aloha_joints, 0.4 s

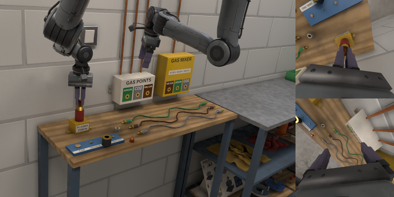R joints -5 2 -10 112 23 -97 105, 426 -211 298, 18 6 -98, 87 -47 13, 94. L joints 28 8 -43 57 -58 -61 59, 457 84 135, 0 0 -100, 53 85 0, 11. Torso joints 786. Base. Camera -637 682 636, 70 -62 -35, -63 -77 11
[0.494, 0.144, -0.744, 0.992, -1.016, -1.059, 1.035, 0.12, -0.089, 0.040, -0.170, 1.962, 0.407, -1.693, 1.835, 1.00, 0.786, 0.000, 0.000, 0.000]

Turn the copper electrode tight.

[0.651, 0.192, -1.063, 0.958, -1.088, -0.825, 0.351, 0.00, -0.089, 0.041, -0.170, 1.963, 0.407, -1.694, 1.834, 1.00, 0.786, 0.000, 0.000, 0.000]
